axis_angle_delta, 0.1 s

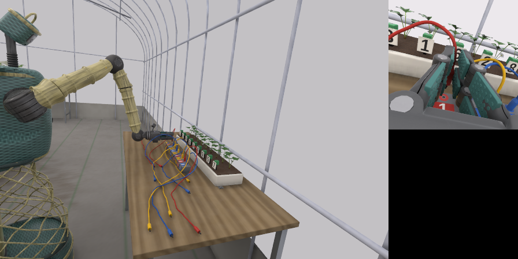R 858 -334 106, 89 -46 0, -46 -89 -1, 10. Base. Camera -38 -1442 498, 70 68 -23, 71 -69 10

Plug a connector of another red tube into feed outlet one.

position: 0.0 0.0 0.0; gripper: 0.0
base: 0.0 0.0 0.0
